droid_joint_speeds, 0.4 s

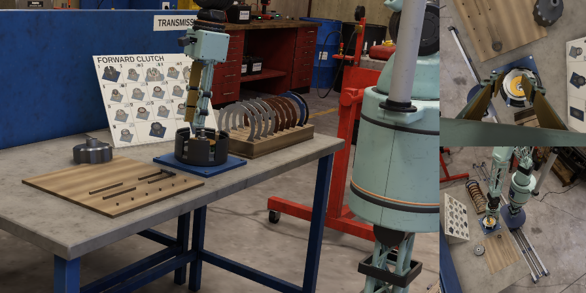R joints -30 36 133 34 7 -65, 519 308 143, 3 10 -99, 87 -49 -2, 54. Torso joints 241. Camera -522 1673 535, 55 -79 -27, -81 -59 8

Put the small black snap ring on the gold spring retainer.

[-0.09, 0.04, 0.00, 1.34, 0.00, -1.29, 0.69, 0.000]
